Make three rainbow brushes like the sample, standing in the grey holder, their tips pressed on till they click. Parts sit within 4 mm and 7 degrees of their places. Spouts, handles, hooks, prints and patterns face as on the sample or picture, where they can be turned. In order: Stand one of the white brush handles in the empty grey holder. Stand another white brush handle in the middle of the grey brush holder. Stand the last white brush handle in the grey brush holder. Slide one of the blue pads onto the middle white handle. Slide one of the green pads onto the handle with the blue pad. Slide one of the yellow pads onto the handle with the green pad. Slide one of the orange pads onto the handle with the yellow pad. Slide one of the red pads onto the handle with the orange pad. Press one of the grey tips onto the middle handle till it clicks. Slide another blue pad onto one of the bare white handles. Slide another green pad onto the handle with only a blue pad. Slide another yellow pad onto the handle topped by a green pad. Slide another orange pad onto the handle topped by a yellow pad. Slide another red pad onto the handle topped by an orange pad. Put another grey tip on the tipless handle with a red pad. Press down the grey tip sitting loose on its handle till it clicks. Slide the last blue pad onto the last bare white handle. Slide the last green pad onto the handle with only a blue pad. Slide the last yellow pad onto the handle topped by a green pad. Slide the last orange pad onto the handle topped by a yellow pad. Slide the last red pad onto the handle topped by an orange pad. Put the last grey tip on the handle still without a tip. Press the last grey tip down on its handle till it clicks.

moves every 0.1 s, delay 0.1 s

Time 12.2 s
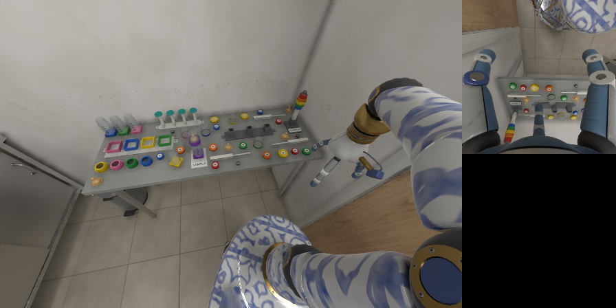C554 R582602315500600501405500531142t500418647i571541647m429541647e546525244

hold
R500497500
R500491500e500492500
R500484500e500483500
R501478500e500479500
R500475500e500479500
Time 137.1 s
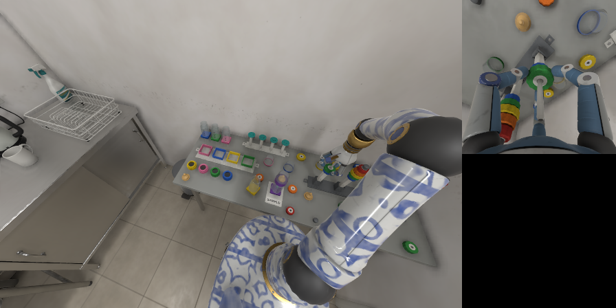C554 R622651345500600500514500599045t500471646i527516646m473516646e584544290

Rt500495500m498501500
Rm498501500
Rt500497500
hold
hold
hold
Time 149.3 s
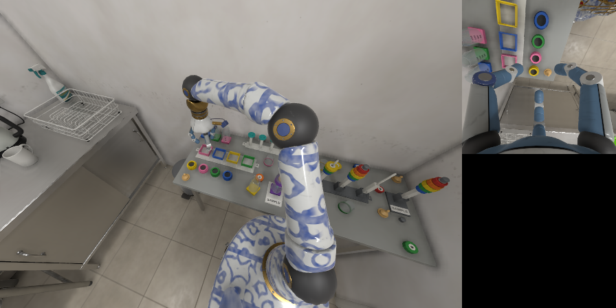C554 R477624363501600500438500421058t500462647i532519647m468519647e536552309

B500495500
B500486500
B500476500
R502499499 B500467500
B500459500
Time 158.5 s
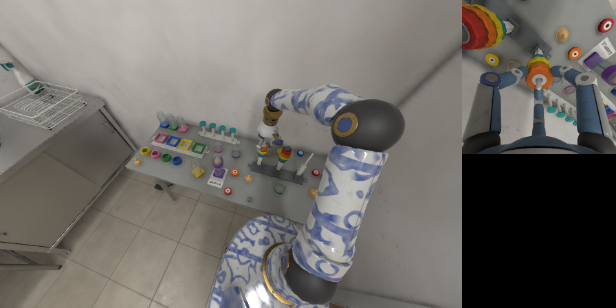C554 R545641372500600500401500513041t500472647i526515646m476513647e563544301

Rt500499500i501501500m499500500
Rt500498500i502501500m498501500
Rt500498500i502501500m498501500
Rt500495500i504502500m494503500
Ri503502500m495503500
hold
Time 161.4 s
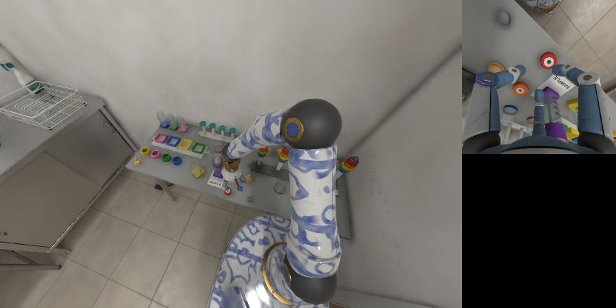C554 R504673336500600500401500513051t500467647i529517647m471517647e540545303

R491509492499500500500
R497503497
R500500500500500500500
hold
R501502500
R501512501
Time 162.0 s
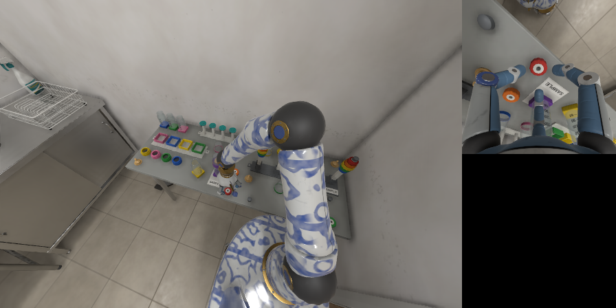C554 R501677333500600500401500513051t500467647i529517647m471517647e535547304

R501523503t500503500i497499500m503498500
R500526503501500500500t500505500i496498500m505497500
R500522501t500505500i496498500
R500512499t500505500i496497500m505497500
Rt500505500i496497500m505497500
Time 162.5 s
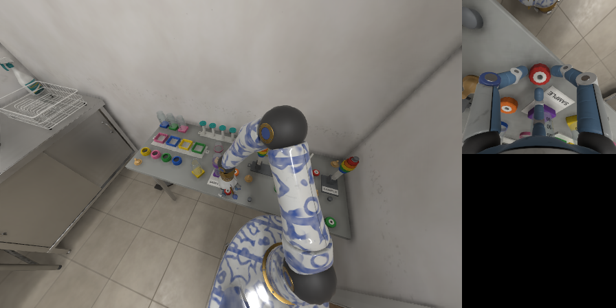C554 R501687334500600500401500513043t500471647i526515647m474515647e531554309

Rt500505500i496498500m505497500
Rt500505500i495498500m505497500
Rt500502499i497499499m503498499
Rt500505498i493496497m507496497
Rt500508496i489493495m512493494
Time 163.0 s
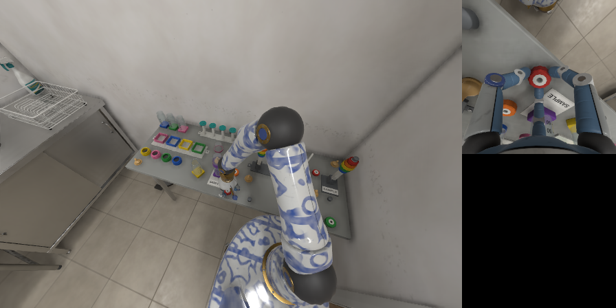C554 R501688334500600500401500513035t500475647i523513647m478513648e530554310

Rt500509496i489493495
R501498500
R501488501500502500500
R502477502500505500500
R508467507500508500500
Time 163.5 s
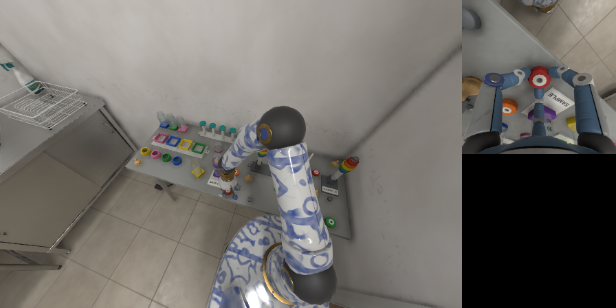C554 R501686334500600501401500515033t500476646i522512646m479512647e531553309

R515461514500510500500
R520459518499511500500
R523459520499510500500
R525460522500508500500
R526461524500508500500
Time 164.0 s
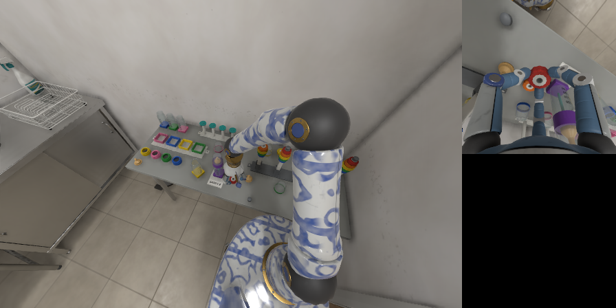C554 R509666341500600500405500532033t500476646i522512646m479512647e543542300

R528462524499508500500
R528463524499508500500
R529465524500508500500
R530466525500507500500
R531466526500508500500
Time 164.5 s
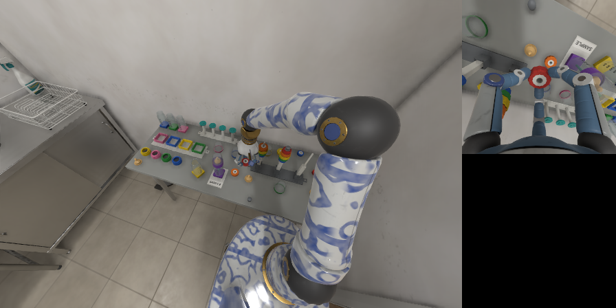C554 R524645354500600500411500545033t500476646i522512646m479512647e551537293

R531468526500508499500
R531471525500507499500
R529475524500507500500
R524485519500506500500
R516496513500504499500
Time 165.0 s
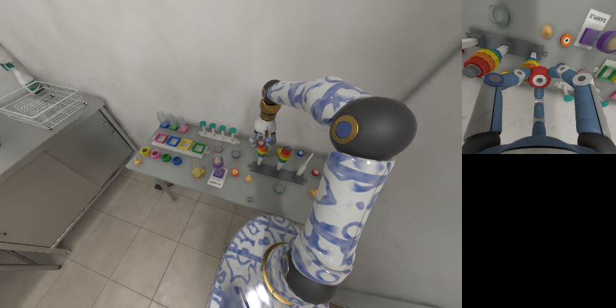C554 R541628368499600500418500558033t500476646i522512646m479512647e557538293

R508500507500503499500
hold
R500500500501500500500
hold
hold
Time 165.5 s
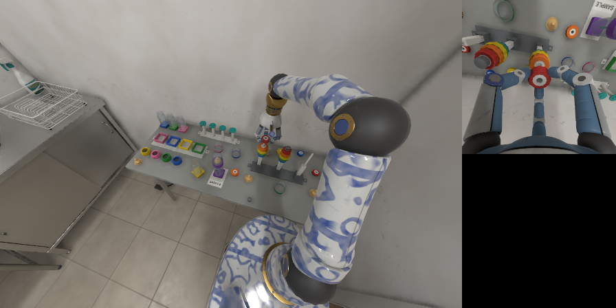C554 R545627371500600500421500561033t500476646i522512646m479512647e558540295

hold
hold
R500504500
R500509500
R500513500
R500516500
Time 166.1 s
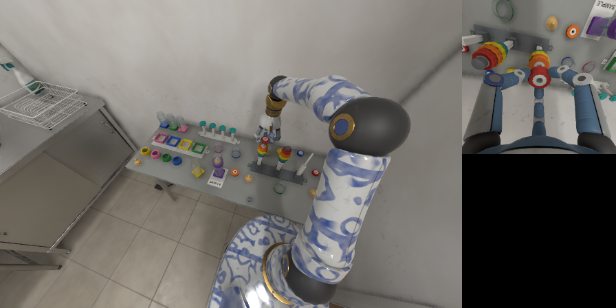C554 R545628371500600500421500561033t500476646i522512646m479512647e558540296

R500517500
R500516500t500506498i492495497m508495497
R500510500t500502499i497498499m503498499
Rt500499500i501500500m499500500
Rt500499500i501501500m499501500
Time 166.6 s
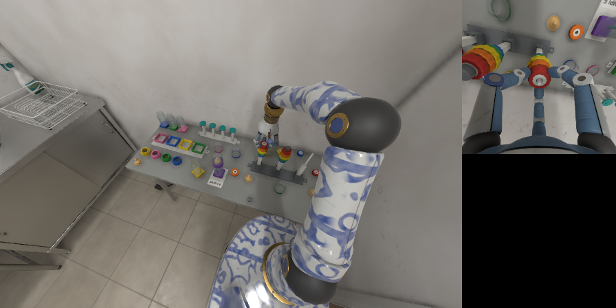C554 R545637371500600500421500561033t500476646i523512647m479512647e558542299

Rt500498500i502501500m498501500
Rt500498500i502501500m498501500
Rt500495500i504502500m495503500
Ri503502500
hold
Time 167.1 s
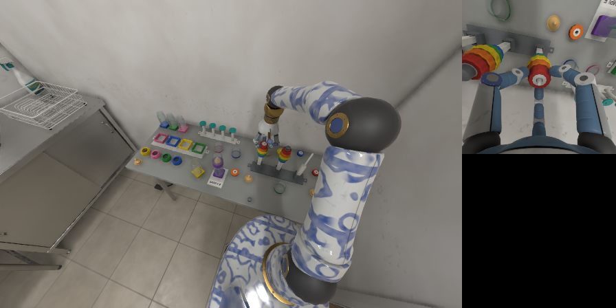C554 R545637371500600500421500561041t500472647i526514647m476514647e558542299

hold
hold
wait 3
R498489499t500505500i495498500m505497500
R494479497
R484484490t500505500i495498500m505497500
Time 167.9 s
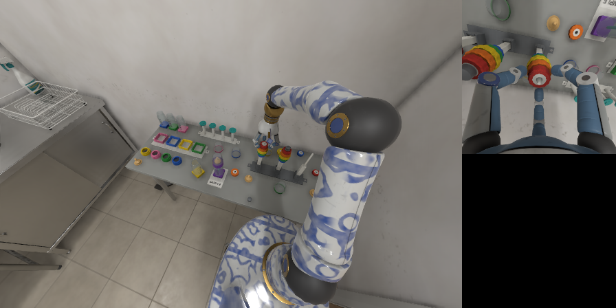C554 R545635371500600500421500561045t500470647i527515647m473515647e558541298

R474496483i496498499m504498499
R473512473t500506498i492495497m508495497
R478524466t500501500i499499500m501500500
R486532462499500500500
R492537462m497502501
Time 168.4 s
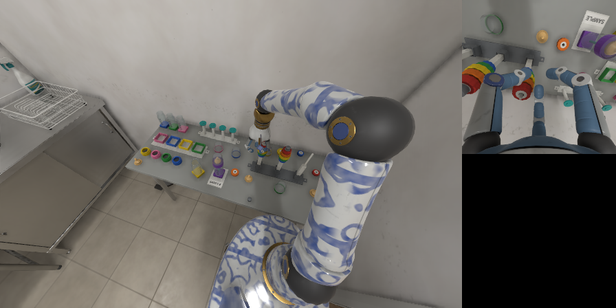C554 R533637360500600501421500561027t500477646i519511645m482511645e554536291

R495538463
R496538463t500499500
R497539463
R498539463
R498538464
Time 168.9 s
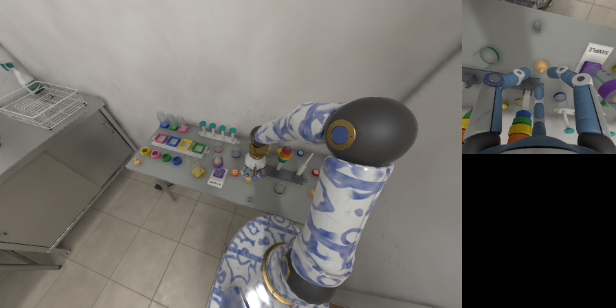C554 R530658340500600500421500561033t500475646i521512647m479513647e551536290

R498537465
R498531471
R499522479
R500511488
R500503496
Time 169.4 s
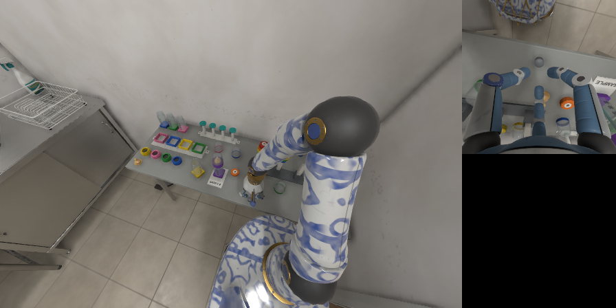C554 R529676323500600500421500561033t500475646i521512647m479513647e546539295

hold
hold
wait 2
R500500501
hold
hold
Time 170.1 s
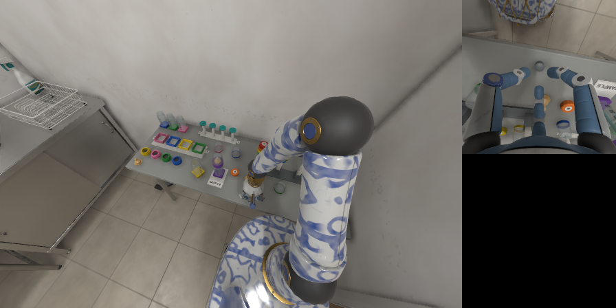C554 R529677323500600500421500561033t500475646i521512647m479513647e545539296

hold
R499513501
R499527501t500502500i498499500m502498500
R500529501t500505500i496498500m504497500
R501522500
R500512500t500505500i496497500m504498500
